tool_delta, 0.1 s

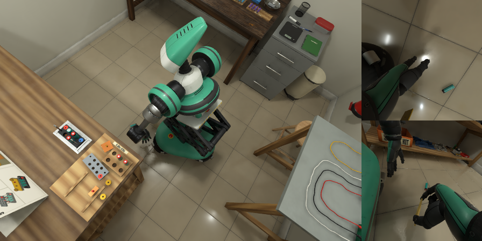R 0 1626 746, 9 95 -29, -96 0 -29, 29, tips 16 17 124, 16 77 126, 7 45 63, -10 43 56, -22 42 51. L -132 1656 573, -34 61 71, -28 -79 55, 49, tips 69 -87 87, 34 -145 95, 6 -157 98, -23 -147 95, -48 -122 84. Base. Camera 1798, 13 91 39, 99 -14 0

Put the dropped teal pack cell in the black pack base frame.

R500500500500500500485t502527494i502473494m500500500r500500500l500500500 L500500500500500500499t500500499i500499499m500501500r500499498l499498497 B520502478
